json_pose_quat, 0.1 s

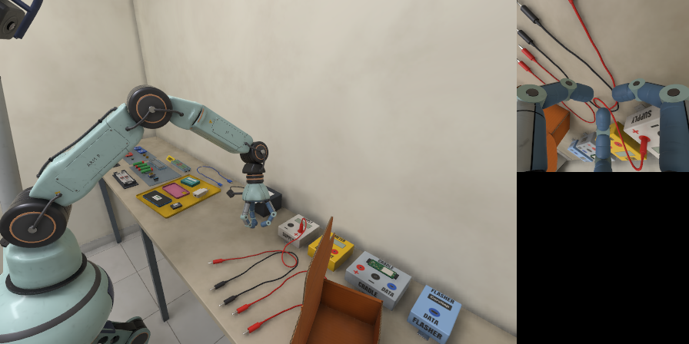R 481 -225 94, -24 -33 -92, 96 6 -27, 25, tips 0 -20 133, 18 10 133, -17 11 132. Base. Camera 17 -736 629, 61 67 -43, 74 -67 1
{"arm": {"position": [0.481, -0.225, 0.094], "rotation": [0.022, 0.655, 0.727, -0.205], "gripper": 0.025, "thumb": [0.000, -0.020, 0.133], "index": [0.018, 0.010, 0.133], "middle": [-0.017, 0.011, 0.132]}, "base": [0.000, 0.000, 0.000]}

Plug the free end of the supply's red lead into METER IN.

{"arm": {"position": [0.461, -0.223, 0.088], "rotation": [-0.024, 0.701, 0.688, -0.186]}}
